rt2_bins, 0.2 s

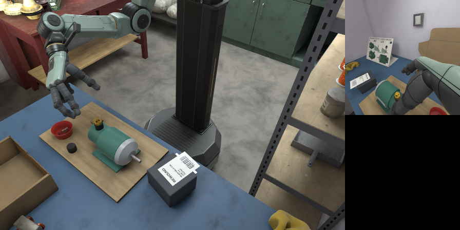R 682 134 224, -24 58 -78, 92 39 0, 115, tips 19 -11 148, 30 120 151, 8 125 150, -13 48 79. Base. Camera 976 764 771, -54 -47 -70, -66 75 0

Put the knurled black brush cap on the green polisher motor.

0 140 122 117 108 119 130 43 128 133 128 128 122 128 128 123 128 128 128 128 128 128 128
